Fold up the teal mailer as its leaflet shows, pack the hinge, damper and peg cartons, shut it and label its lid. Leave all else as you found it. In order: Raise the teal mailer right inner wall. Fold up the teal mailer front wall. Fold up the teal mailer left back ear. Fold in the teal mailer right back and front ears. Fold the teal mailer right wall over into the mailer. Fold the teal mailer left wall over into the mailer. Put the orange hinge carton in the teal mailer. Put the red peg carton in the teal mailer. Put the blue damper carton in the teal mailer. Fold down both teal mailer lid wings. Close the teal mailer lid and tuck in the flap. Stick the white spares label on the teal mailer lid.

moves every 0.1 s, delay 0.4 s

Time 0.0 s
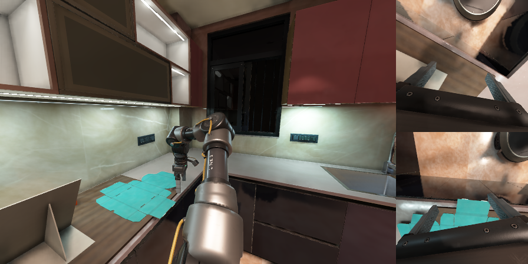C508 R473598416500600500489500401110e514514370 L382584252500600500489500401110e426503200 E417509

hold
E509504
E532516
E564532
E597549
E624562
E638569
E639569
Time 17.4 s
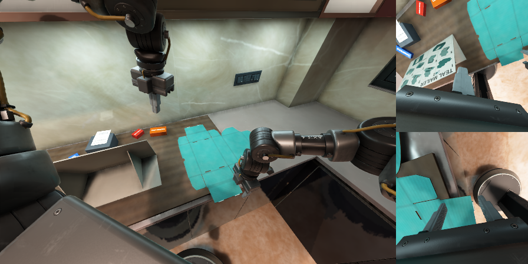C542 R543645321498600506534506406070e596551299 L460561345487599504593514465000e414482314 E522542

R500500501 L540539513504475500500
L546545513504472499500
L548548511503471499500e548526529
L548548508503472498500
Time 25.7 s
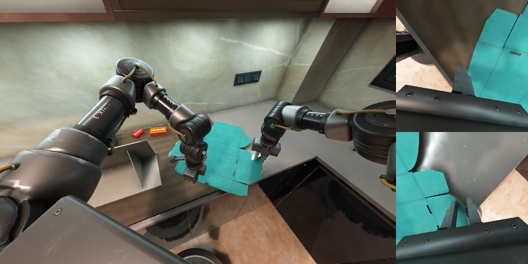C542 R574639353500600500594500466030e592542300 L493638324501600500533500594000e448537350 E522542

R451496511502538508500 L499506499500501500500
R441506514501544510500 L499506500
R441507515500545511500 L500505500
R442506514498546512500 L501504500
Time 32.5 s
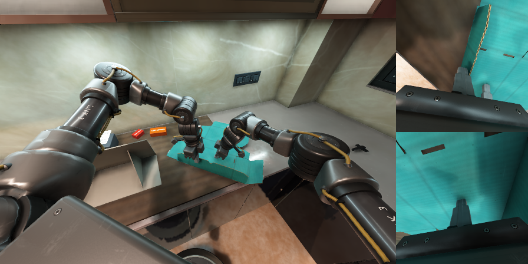C541 R520648366472595517465506407000e571567306 L494637350515599495535500594000e430540352 E522542

L498523512
hold
L497519509
hold
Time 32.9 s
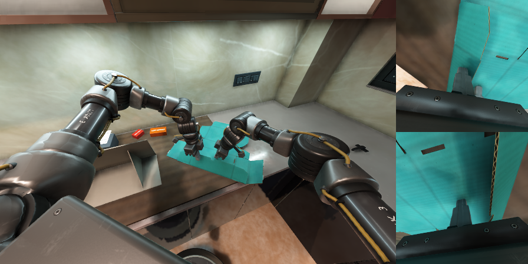C541 R520648367473595517465507407000e571567306 L496642357522597492535500594000e427546353 E522542

hold
hold
hold
hold
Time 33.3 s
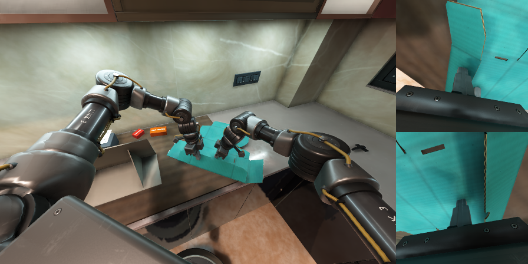C541 R520648367473594518465507407000e571567307 L496642358522597492535499594000e428546354 E522542

hold
hold
hold
hold
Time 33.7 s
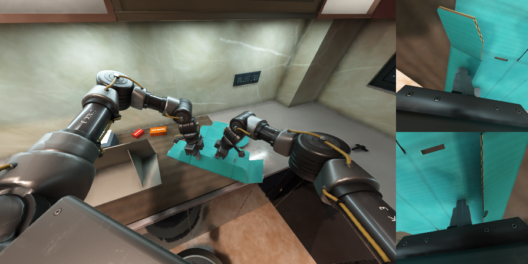C541 R520647367473595518465507407000e571567307 L497643359522597493534499594000e428546353 E522542

hold
hold
hold
hold
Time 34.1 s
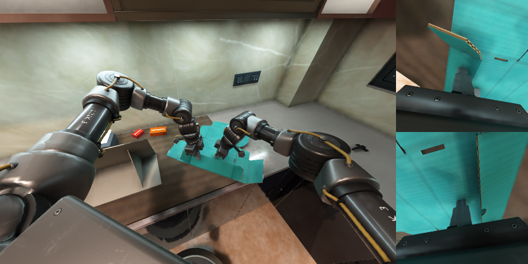C541 R520647367472595517465507407000e571566307 L497643359522597493534499594000e428546353 E522542

hold
L495507503500500501540
L494497498500500502540
L492485492500500504540
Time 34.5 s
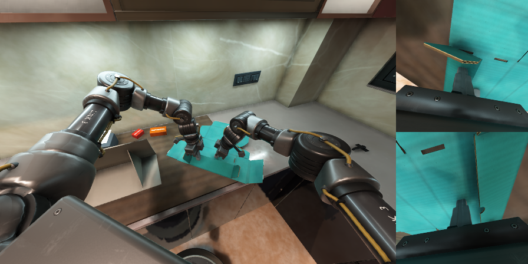C541 R520647366472595517465507407000e571566306 L497644359522597493534499594000e428547353 E522542

L493478486502499506540
L494479478503500508540
L494485475503500508527
L494488479502501506500
